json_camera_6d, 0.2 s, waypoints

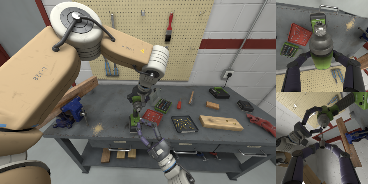R 17 137 419, -53 -70 48, -60 71 36, 11, tips 0 -13 145, 0 14 146. L -4 54 549, -20 52 83, -98 -7 -20, 51, tips 0 34 146, 0 -34 147. Camera 627, 0 -83 -55
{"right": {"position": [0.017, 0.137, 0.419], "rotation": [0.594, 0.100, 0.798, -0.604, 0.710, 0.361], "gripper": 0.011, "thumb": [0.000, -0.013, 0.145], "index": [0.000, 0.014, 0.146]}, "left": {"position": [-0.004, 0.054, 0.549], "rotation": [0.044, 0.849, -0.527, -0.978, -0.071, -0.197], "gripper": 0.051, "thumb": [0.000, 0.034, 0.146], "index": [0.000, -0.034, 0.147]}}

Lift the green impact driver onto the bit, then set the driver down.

{"right": {"position": [0.017, 0.137, 0.419], "rotation": [0.595, 0.100, 0.798, -0.604, 0.710, 0.361], "gripper": 0.000, "thumb": [0.000, 0.012, 0.132], "index": [0.000, -0.024, 0.121]}, "left": {"position": [-0.003, 0.054, 0.542], "rotation": [0.057, 0.847, -0.529, -0.975, -0.067, -0.211], "gripper": 0.036, "thumb": [0.000, 0.005, 0.136], "index": [0.000, 0.012, 0.127]}}
